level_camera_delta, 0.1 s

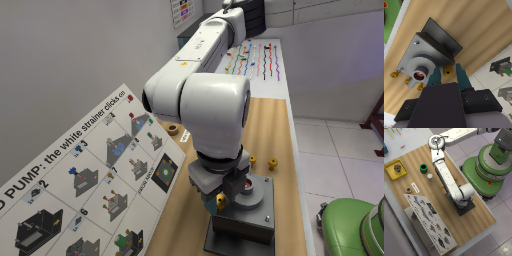R 21 356 205, 0 100 0, -83 0 -56, 39. Base. Camera 494, -6 63 77, 100 10 0

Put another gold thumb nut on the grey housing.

R505475505500492500500
